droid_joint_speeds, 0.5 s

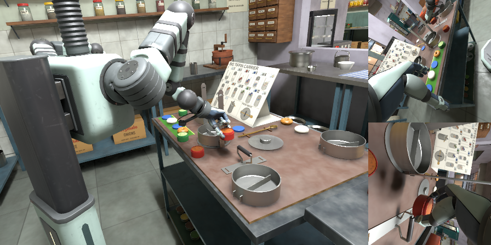R joints 126 -8 23 138 64 31 25, 407 -262 894, 4 -62 -79, 100 7 0, 32, tips 13 8 105, 12 68 105, 6 37 53, -8 36 47. L joints 147 68 29 106 44 -35 -113, 440 309 977, 0 -1 -100, -38 93 -1, 81, tips 13 10 103, 18 -89 104, 3 -89 105, -11 -90 102. Torso joints 720. Base. Camera -303 -647 1268, 72 59 -37, 60 -79 -9

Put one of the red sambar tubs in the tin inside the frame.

[-0.02, -0.22, 0.47, -0.17, 0.22, -0.16, -0.11, 0.79, -0.002, -0.001, -0.002, 0.000, 0.000, 0.000, 0.000, 0.000, 0.000, 0.000, 0.000, 0.000, -0.01, -0.01, 0.00, 0.00, -0.01, 0.00, 0.01, 0.00, 0.000, 0.000, 0.000, 0.000, 0.000, 0.000, 0.000, 0.000, 0.000, 0.000, 0.000, 0.000, 0.000, 0.000, 0.000, 0.000]
